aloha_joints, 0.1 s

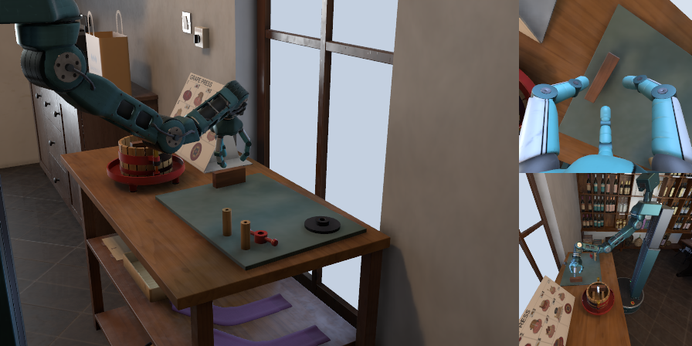R joints -28 47 64 42 -87 109, 564 347 107, 13 15 -98, 22 -97 -11, 59, tips 0 -38 153, 33 19 153, -33 19 153. Torso joints 601. Base. Camera 67 -1293 678, 32 88 -34, 94 -34 0
[-0.481, 0.816, 1.111, 0.735, -1.524, 1.900, 0.40, 0.000, -0.038, 0.153, 0.033, 0.019, 0.153, -0.033, 0.019, 0.153, 0.601, 0.000, 0.000, 0.000]

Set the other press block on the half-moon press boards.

[-0.481, 0.825, 1.131, 0.735, -1.545, 1.919, 0.40, 0.000, -0.038, 0.153, 0.033, 0.019, 0.153, -0.033, 0.019, 0.153, 0.578, 0.000, 0.000, 0.000]
